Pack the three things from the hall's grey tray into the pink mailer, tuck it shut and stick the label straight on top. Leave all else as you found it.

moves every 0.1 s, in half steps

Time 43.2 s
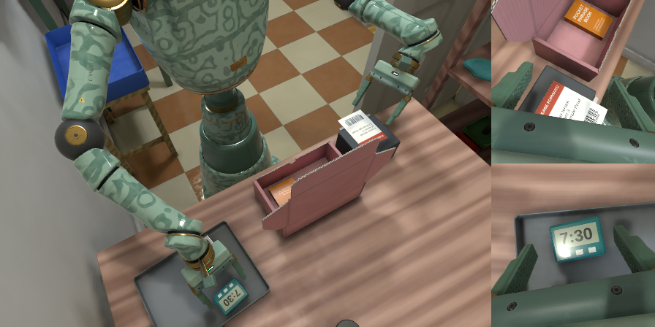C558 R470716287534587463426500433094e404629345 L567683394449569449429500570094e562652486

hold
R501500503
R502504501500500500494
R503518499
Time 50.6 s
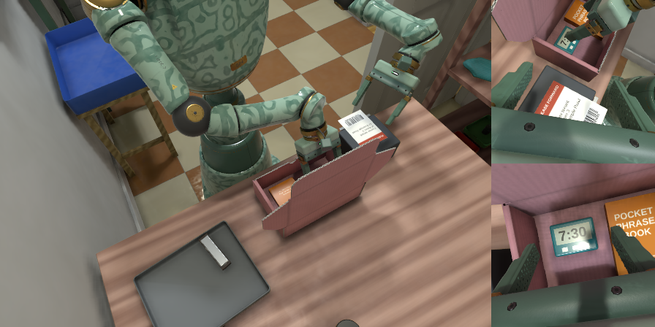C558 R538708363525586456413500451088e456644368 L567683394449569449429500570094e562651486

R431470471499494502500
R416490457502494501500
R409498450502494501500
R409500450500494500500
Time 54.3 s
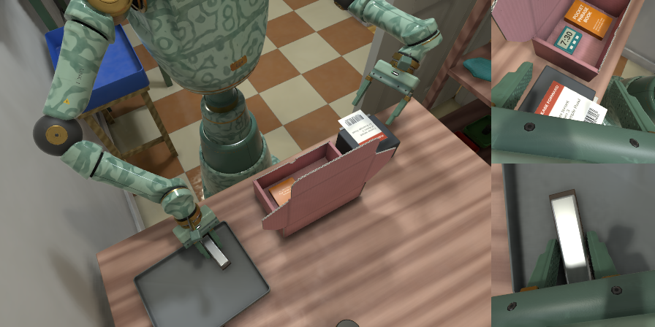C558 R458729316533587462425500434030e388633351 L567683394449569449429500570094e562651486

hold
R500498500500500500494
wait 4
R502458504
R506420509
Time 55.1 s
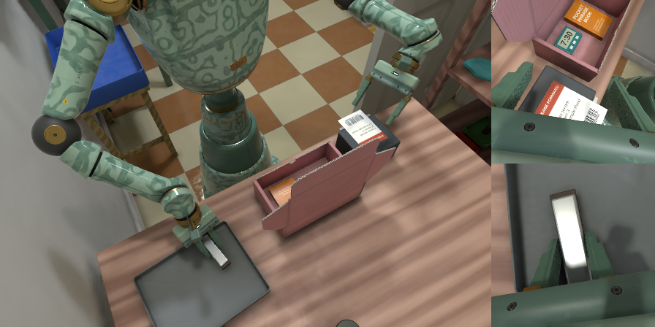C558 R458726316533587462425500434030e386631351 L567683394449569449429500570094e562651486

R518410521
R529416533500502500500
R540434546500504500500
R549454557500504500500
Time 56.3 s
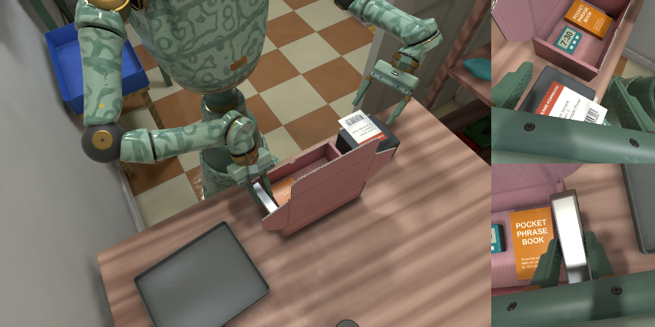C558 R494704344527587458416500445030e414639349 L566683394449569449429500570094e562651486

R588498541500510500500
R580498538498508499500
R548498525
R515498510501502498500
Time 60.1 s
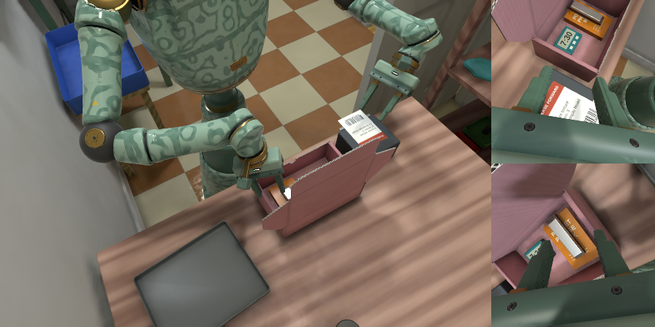C558 R499691342526594480404526495050e411634347 L566682394449569449429500570051e562651486

R467470484524526492500
R468470483522526491500
R470470484522526491500
R472472485522526491500
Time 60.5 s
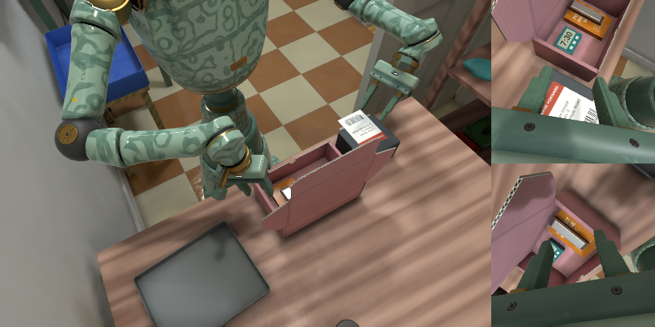C558 R492684338531595492408532523050e402629345 L566682394449569449429500570051e562651486

R475474484524526489500
R477474483524526489500
R478476482524526492500
R481480481524526492500
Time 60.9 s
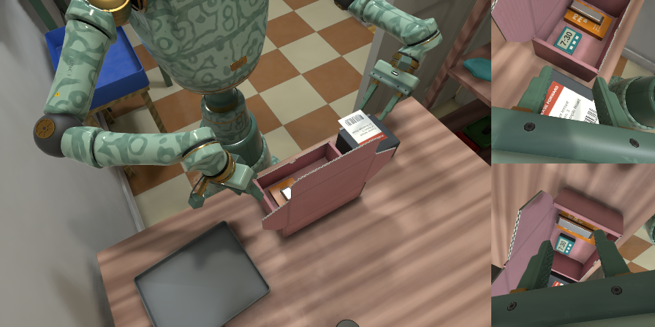C558 R486678334538592503418533547050e394625346 L566682394449569449429500570051e562651486

R486480482524526489500
R487484483524526489500
R489486484522526491500
R493488484522526491500
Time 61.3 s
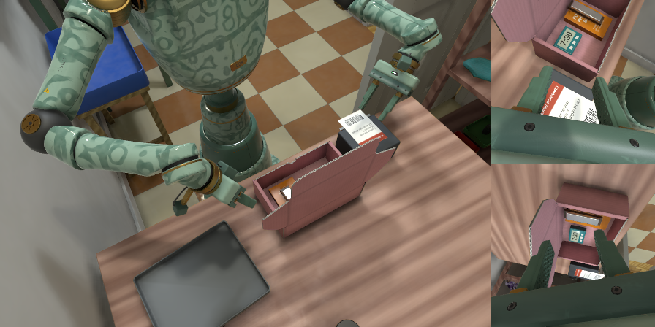C558 R484674330547588510432528568050e388623346 L566682394449569449429500570051e562651486

R499492483524526489500 L507496488
R504498482524526489500 L519488467
R507500481522526491500 L525484452
R512502481522526491500 L527482446
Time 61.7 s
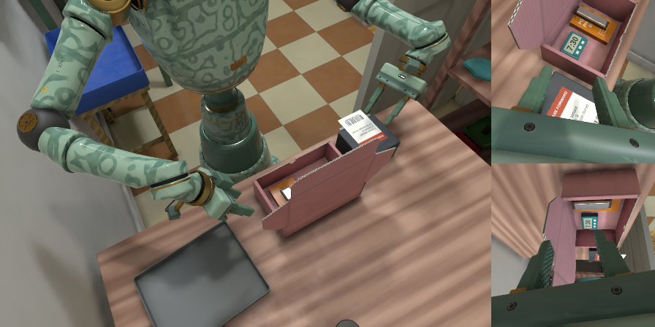C558 R484673326556581515449519584050e387624347 L570681387449569449429500570051e563648479

R513506482522526491500 L526482448
R512506484521526489500 L527482449
R512504481522526488500 L529482447499500497500
R512504481524526489500 L529482447
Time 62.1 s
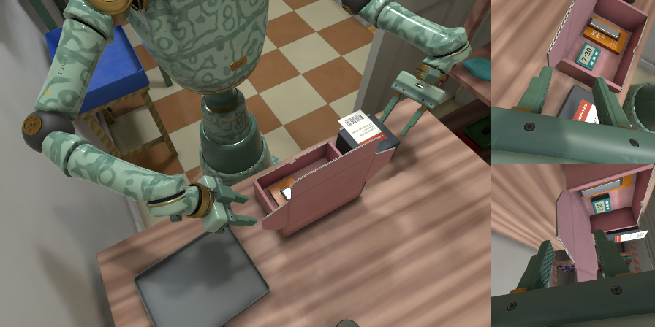C558 R487675322566573517468507595050e388626348 L576677375449569449429500571051e563640463

R510504485517520492500 L520486461
R504500493508510495500 L509492482500500500500
hold
hold
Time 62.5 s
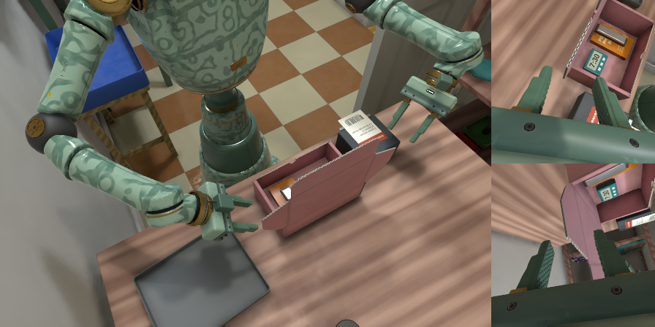C558 R488675320570569516478500597050e388628348 L578675370449569449429500571051e563633455

hold
hold
hold
Re503516507
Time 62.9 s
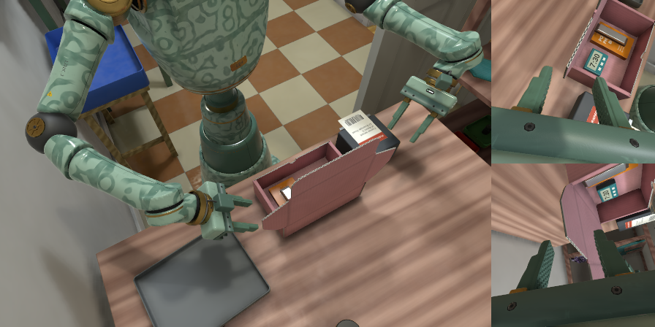C558 R488675320570569516477500597050e388628348 L578675370449569449429500571051e563633456

R501498503e506534513
R501500503e510544518
Re513546520
R500500500e517548522
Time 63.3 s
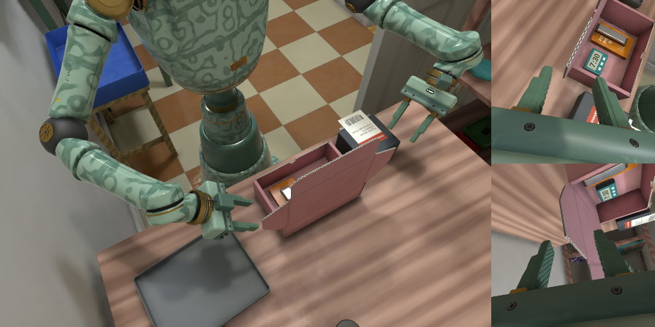C558 R488675320570569516477500597050e390636352 L578675370449569449429500571051e563633456

Re522550525
Re526550526
Re531548526
Re533546526
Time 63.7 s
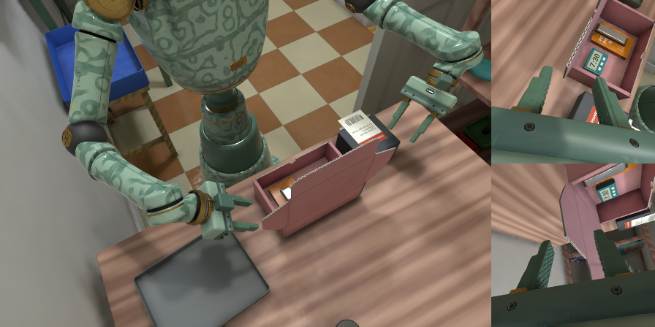C558 R488675320570569516477500597050e395647358 L578675370449569449429500571051e563633456

hold
hold
Re505502503
hold
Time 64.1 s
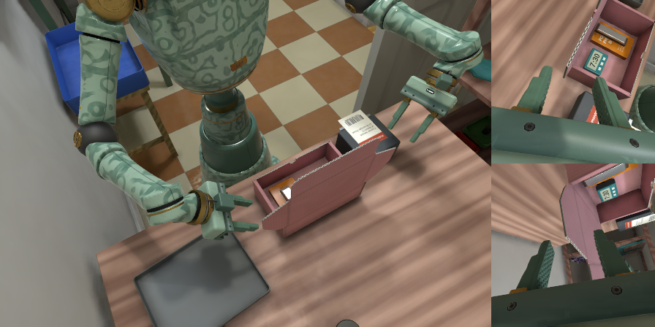C558 R488675320570569516477500597050e398651360 L578675370449569449429500571051e563633456

hold
R521518508498500499500 L484520492498500499500
R538534515497498498500 L468540483497498498500
R537536516 L467540481497498498500
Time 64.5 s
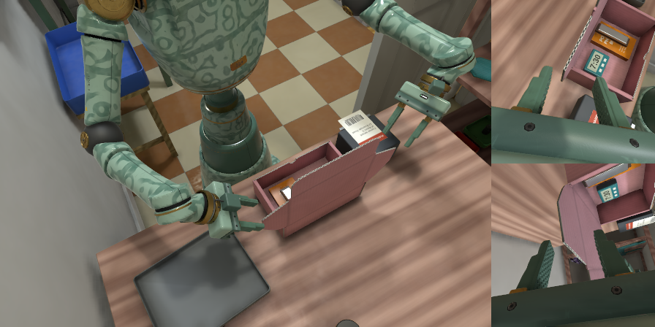C558 R493679322571569516477501597050e401653362 L575680368450569448429501570051e561636456

R528530515 L472530485
R523526517 L474528488
R519524514 L476524490
R511514509 L485514493
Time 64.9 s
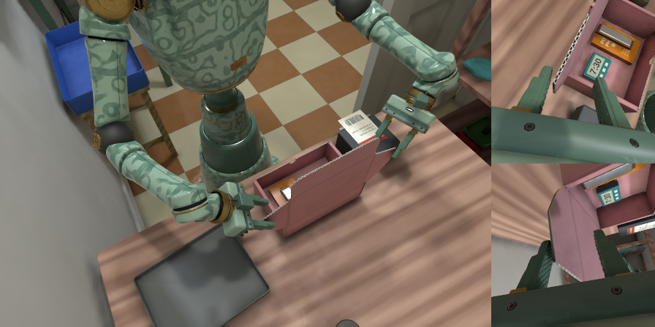C558 R498685325571569516477502597050e406656364 L569686365450569447429502570051e557640454

R502504504
hold
hold
R500498500
hold
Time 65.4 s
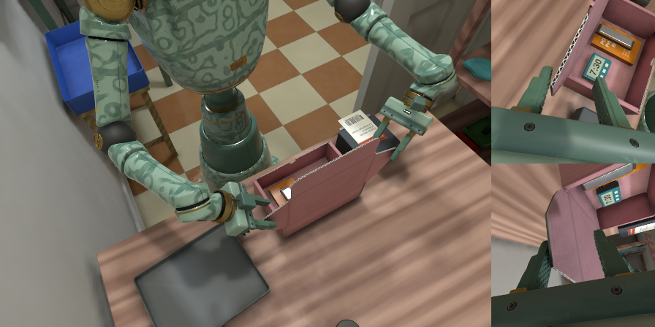C558 R499686325571569516477502597050e406656364 L569687365450569447429502570051e557640454

R500498500500500500494 L499498502500500500494
hold
R499498502500500500494 L499500502500500500494
hold
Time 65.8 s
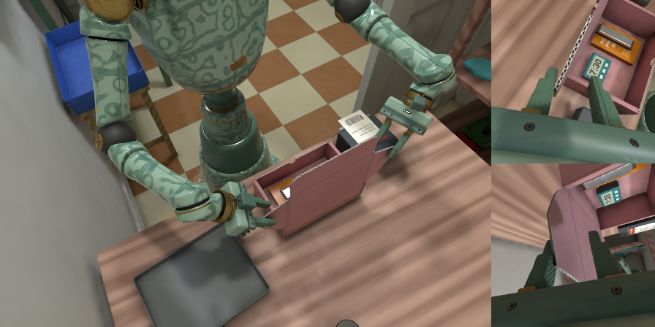C558 R499686325571569516477502597038e406656364 L569687365450569447429502570039e557640455

R499500502500500500494 L500500500500500500494
hold
R500500500500500500494 L500498500500500500494
hold
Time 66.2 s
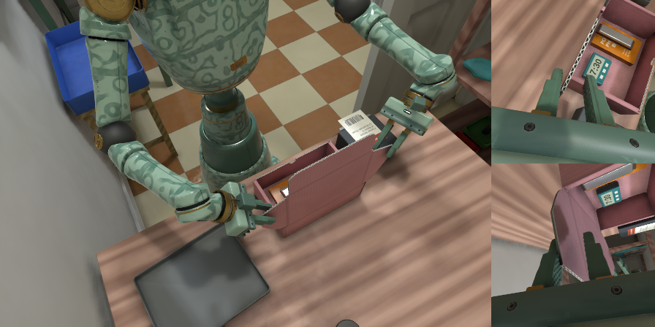C558 R499686325571569516477502597026e406656364 L569687365450569448429502570027e557640454

R499498502498500499494 L499498502500500500494
R499498502
R499498502500500500494 L499500502498500499494
hold
